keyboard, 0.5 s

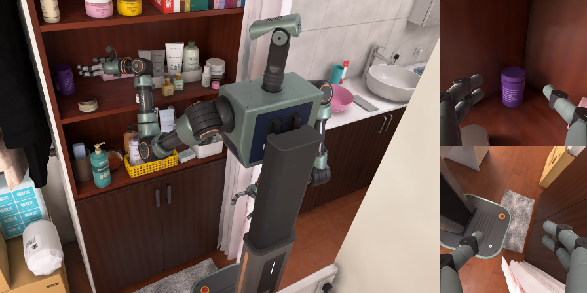R 218 1333 1218, -51 81 -29, -74 -24 63, 84, tips 0 -51 145, 12 50 147, -12 50 147. L -470 670 1338, -95 17 27, 27 0 96, 86, tips 0 52 145, 12 -51 147, -12 -51 147. Camera 2120, 5 61 79, 100 -8 0

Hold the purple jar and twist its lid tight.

esc
